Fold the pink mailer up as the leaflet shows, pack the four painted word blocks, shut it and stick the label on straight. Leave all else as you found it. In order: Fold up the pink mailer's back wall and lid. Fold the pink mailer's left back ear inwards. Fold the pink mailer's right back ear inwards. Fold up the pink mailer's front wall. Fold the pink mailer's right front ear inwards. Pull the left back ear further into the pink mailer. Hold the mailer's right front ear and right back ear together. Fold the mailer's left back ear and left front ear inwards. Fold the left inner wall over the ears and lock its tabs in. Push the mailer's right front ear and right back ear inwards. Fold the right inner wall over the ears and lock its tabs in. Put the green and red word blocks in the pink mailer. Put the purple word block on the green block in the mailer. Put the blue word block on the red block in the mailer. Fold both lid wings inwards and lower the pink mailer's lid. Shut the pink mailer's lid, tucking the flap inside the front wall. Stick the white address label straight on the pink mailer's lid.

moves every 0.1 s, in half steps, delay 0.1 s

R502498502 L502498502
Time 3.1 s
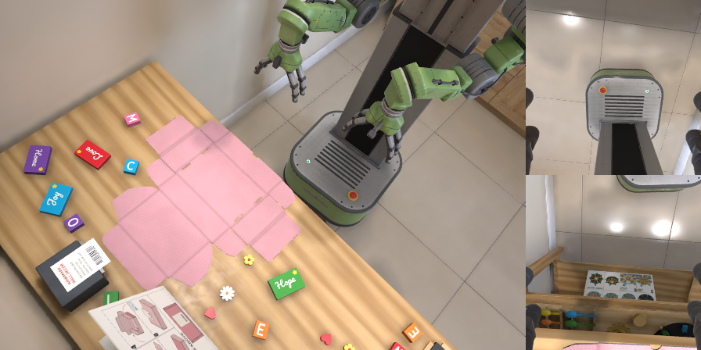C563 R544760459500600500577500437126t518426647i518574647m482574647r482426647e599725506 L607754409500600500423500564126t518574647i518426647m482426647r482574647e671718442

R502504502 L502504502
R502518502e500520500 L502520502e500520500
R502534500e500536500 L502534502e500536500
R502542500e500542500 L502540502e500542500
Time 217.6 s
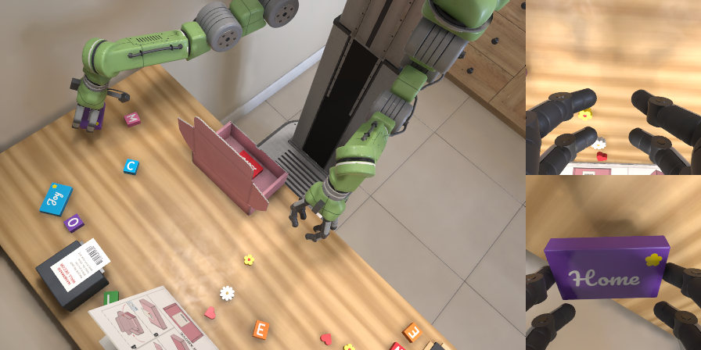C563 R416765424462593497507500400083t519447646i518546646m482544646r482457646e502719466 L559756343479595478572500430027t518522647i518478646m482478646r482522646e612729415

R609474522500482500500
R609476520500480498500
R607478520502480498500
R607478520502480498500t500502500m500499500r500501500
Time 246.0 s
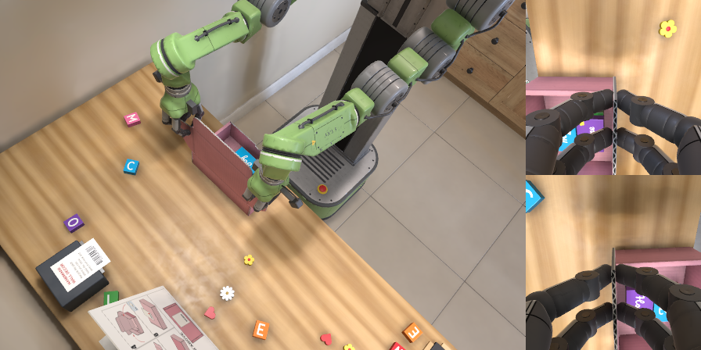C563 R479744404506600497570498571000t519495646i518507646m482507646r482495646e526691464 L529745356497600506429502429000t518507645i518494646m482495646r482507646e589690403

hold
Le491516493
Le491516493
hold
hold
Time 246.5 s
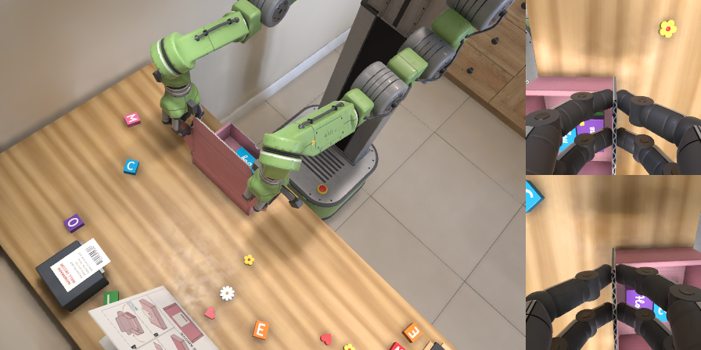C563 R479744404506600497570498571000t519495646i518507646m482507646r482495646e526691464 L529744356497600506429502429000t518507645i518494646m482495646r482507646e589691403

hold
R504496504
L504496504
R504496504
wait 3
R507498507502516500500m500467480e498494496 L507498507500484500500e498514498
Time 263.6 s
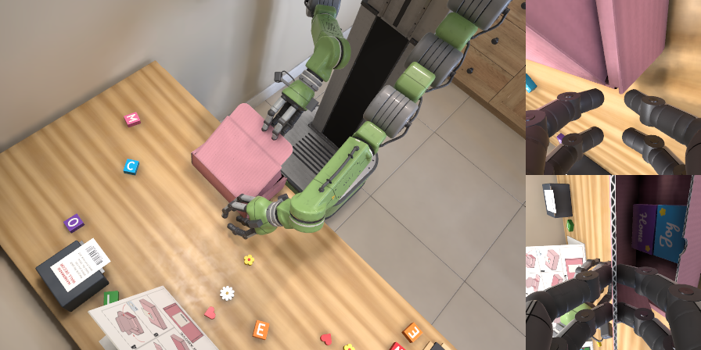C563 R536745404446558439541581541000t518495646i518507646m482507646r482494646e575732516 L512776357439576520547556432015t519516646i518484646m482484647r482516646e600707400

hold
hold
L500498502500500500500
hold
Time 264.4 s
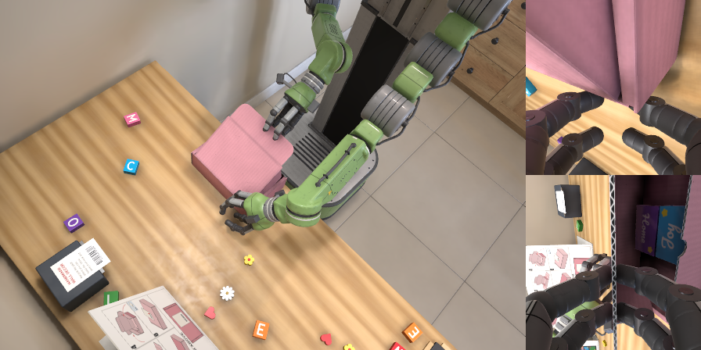C563 R538749406440544433531590531000t518495646i518507646m482507646r482494646e575735523 L512775357438576520547556432015t519516646i518484646m482484647r482516646e600707400

R500510500480500520500
R482486484482500516500
R473484473480500518500
R473498475476500523500
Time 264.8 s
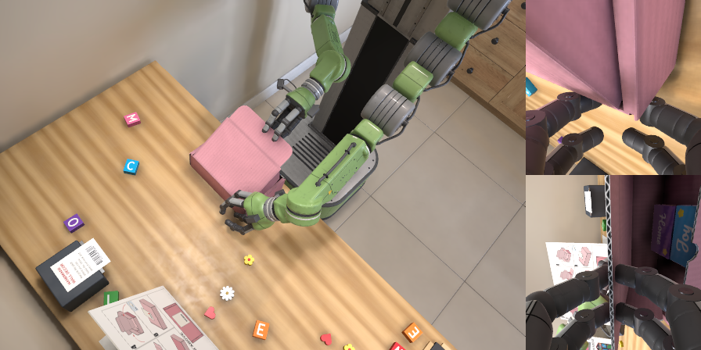C563 R534747403435525429518597518000t518494646i518506645m482506645r482494646e575737524 L512775356438576519547556432014t518516647i518486646m482484647r482516646e600707400

R482512482475500527500
R486522485473500527500t500524486m500470481 Li500496501
R486528485475500527500
R484532482475500527500 Li500493502
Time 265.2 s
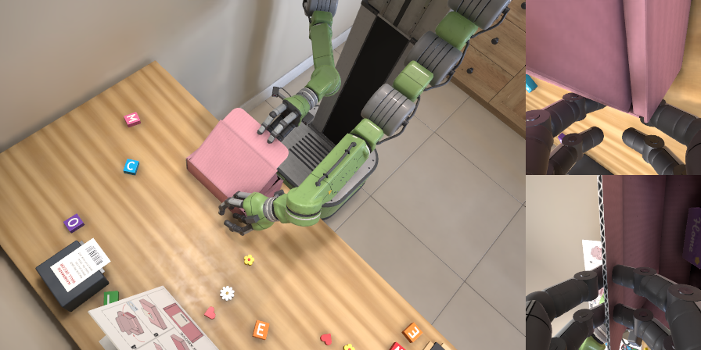C563 R532748401433502426501600501000t518493646i518505645m482505644r482493646e575741524 L511774356438576519548556432011t518517647i518489645m482484647r482516646e599706400

R482532480475500525500 L507508507t500499500i500492502
R484528480475500525500 Li500491502
R486524483475502525500i500468478m500468479r500534478 Li500491502
R488522485477500525500
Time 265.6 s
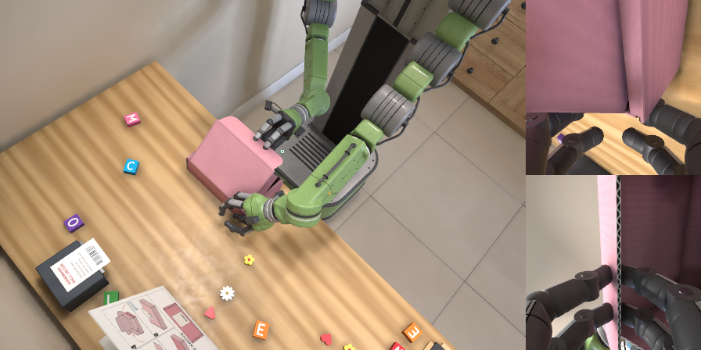C563 R529752398435475428482597483000t518494646i518507646m482507646r482494646e575744516 L512775356438576519548556432013t518516647i518486646m482484647r482516646e600706400

R491516491484500516500 Li500492501
R495510494494500505500
Ri500466477m500466477r500533479
Li500492502
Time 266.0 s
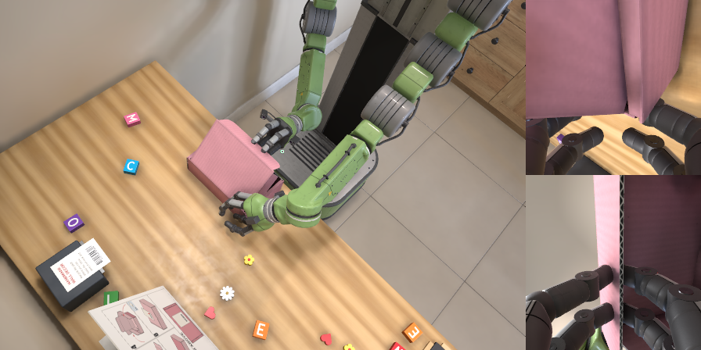C563 R528754397437464431474593475000t518494646i518507646m482507646r482494646e574745511 L512775356438576519548556432014t518515647i518485646m482484647r482516646e600706400

Li500491502
R498504500
R503496506511500489500 Lt500501500
R507488511522500477500
R512484515525500473500 Li500492502
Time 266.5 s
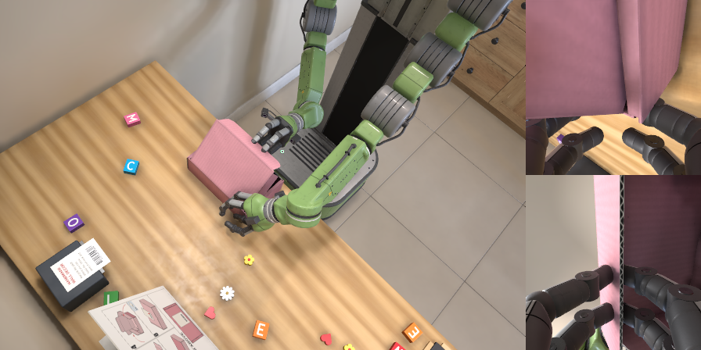C563 R529752398435477428483597484000t518494646i518507646m482507646r482494646e575745516 L512775356438576520548556432018t518516647i518482646m482484647r482516646e600706400

R516480516525500473500t500522487i500466476m500466476r500532480 Li500493502
R516478516525500473500
R516476514525500473500 Li500496501
R511482509518500482500 Li500499501
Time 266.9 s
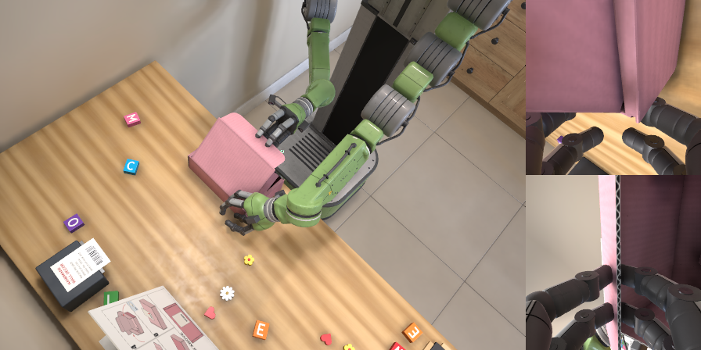C563 R532749401432499426499600499000t518494646i518507646m482507646r482494646e575742524 L512775356438576520547556432022t518516647i518478648m482484647r482516646e600706400

Li500500501
Li500502500
Li500503499
Rt500518491i500472482m500471482r500526485 Li500504499
R502496502504500496500t500507497i500488495m500488495r500511496 Li500505499
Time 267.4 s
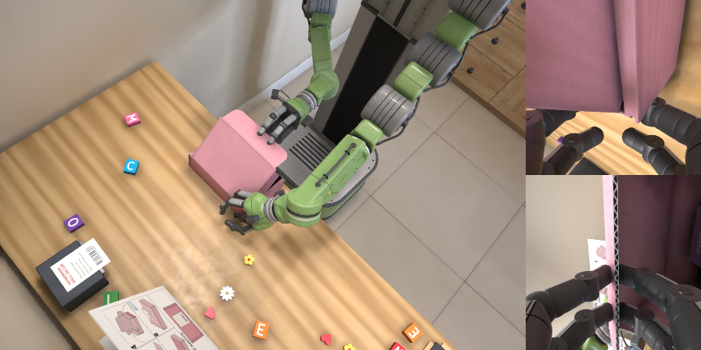C563 R532748401432503426502600503000t518494646i518507646m482507646r482494646e575741524 L512775357438576520547556432021t518516647i518479648m482484647r482516646e600707400

R502494504507500491500t500499500i500501500m500501500r500499500 Li500505499
R502492504511500489500 Li500505499
R502492502511500489500t500499499i500501499m500501499r500499499 Li500504498
R502492502511500489500t500498499i500501499m500501499r500499499 Li500503499
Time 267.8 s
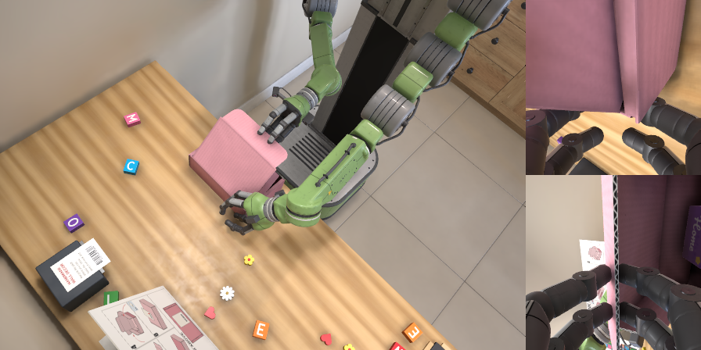C563 R533747401433514427510599510002t518491646i518509646m482510646r482492646e575740524 L512776357438576520547556432015t518516647i518485646m482484647r482516646e600707400

R505492506513500486500t500499500 Li500502499
R514490517516500482500t500493500i500507500m500507500r500492500
R525488525522500477500t500488501i500513501m500512501r500486501
R529488529525500475500t500483501i500517501m500517501r500482501 Li500500499
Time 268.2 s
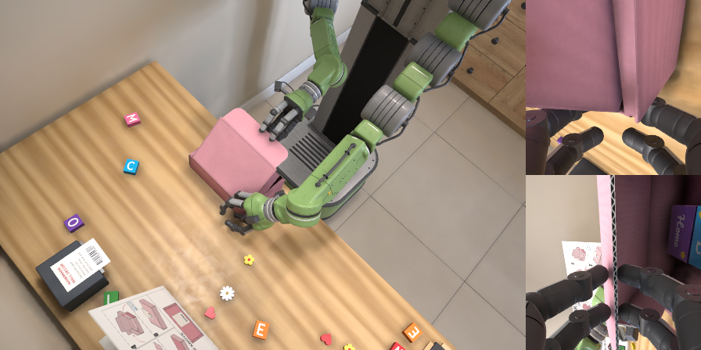C563 R535746404436530429522595521015t518484646i518515646m482515646r482485646e575737525 L512776357438576520547556432015t518516647i518485646m482484647r482516646e600707400

R525482521525500475500t500482500i500518500m500518500r500482500 Li500499500
R510468499525502475500t500482500i500518500m500519500r500482500
R495452476527504475500t500486500i500516500m500516500r500484500 Li500498501
R486442463530504477500t500491500m500510500r500490500e494470390
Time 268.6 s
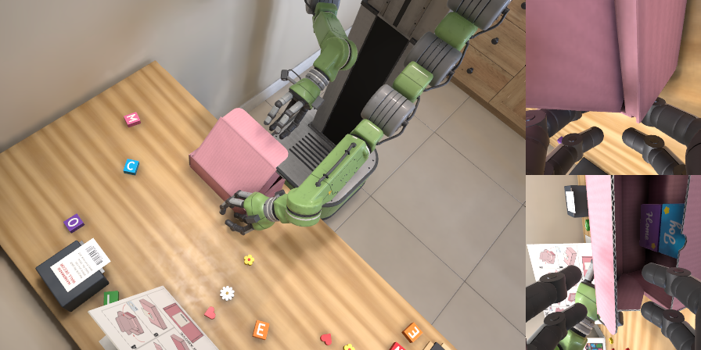C563 R538741404442553438538585537059t518462647i518537647m482537647r482463647e575733516 L512775357438576520547556432015t518516647i518485646m482484647r482516646e600707400

R481440460530504477500e488462381
R482440462527504475500 Li500499501e500502500
R482444464527504475500
R485464472527502475500
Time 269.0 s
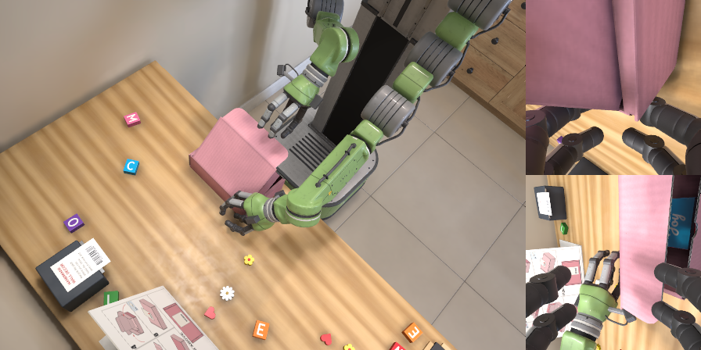C563 R534729395453575454554566553068t518458647i518542647m482542647r482459647e572723493 L512776356438576520547556432017t518516647i518483647m482484647r482516646e600707400

R488482479525500475500
R490498485525500475500 Li500501499
R492506487525500475500
R492510487525500473500
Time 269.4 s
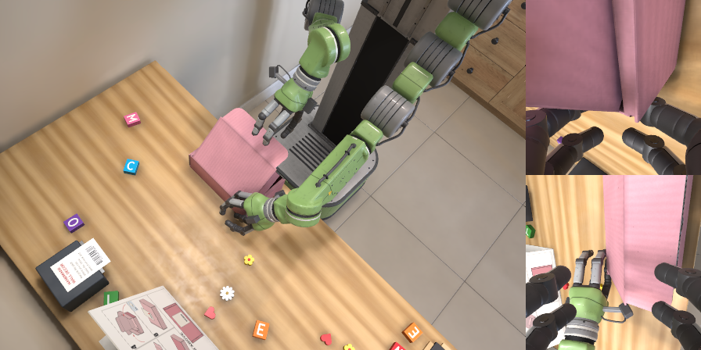C563 R532729392466588467563547562068t518458647i518542647m482542647r482458647e567711479 L512776356438576520547556432016t518516647i518484646m482484647r482516646e600707400

R492510487525500473500
R490510487525500473500
R492512487525500475500
R490510485523500475500
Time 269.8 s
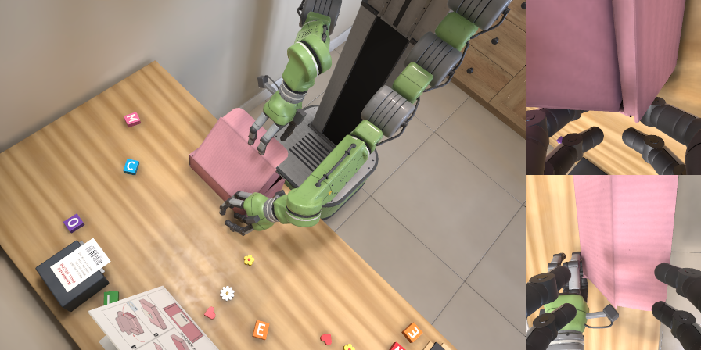C563 R531732389486598487570519569068t518458647i518542647m482542647r482458647e561699468 L512776356438576520547556432016t518516647i518484646m482484647r482516646e600707400

R492510487521500475500
R495506494514500484500
R500502500505500493500
R500498504
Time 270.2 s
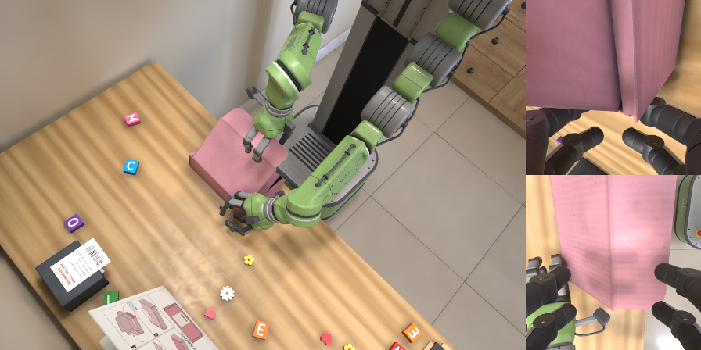C563 R530734387496600496571505570068t518458647i518542647m482542647r482458647e556690461 L512776356438576520547556432016t518516647i518484646m482484647r482516646e600707400

L503496506
hold
hold
R500500504
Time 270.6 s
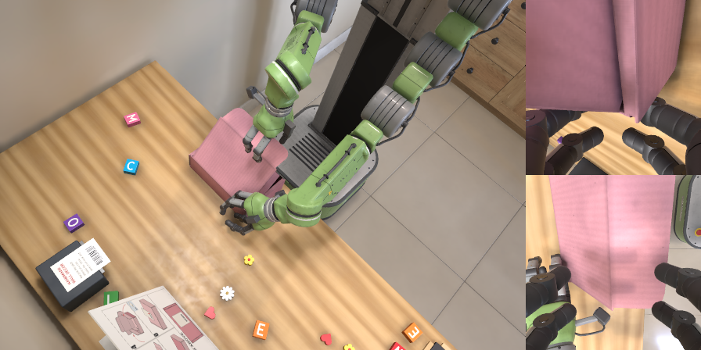C563 R530733387496600496571506570068t518458647i518542647m482542647r482458647e556691461 L512776357438576520547556432016t518516647i518484646m482484647r482516646e600707400

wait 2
R500498504
hold
R498498504
R500504504
